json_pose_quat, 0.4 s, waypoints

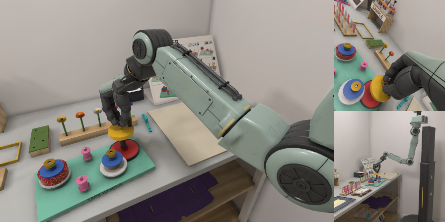R 480 310 147, 0 0 -100, 74 67 0, 7, tips 20 42 149, 31 67 150, 8 70 150, -14 52 67. Base. Camera -12 271 483, 82 -18 -54, -21 -98 0
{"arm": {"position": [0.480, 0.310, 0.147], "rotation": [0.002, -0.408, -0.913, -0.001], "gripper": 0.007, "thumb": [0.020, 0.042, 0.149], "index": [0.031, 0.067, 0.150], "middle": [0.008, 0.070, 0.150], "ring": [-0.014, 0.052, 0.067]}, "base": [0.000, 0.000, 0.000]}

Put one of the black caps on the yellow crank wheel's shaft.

{"arm": {"position": [0.480, 0.310, 0.138], "gripper": 0.000, "thumb": [0.019, 0.050, 0.147], "index": [0.030, 0.064, 0.149], "middle": [0.008, 0.065, 0.148], "ring": [-0.014, 0.051, 0.067]}}
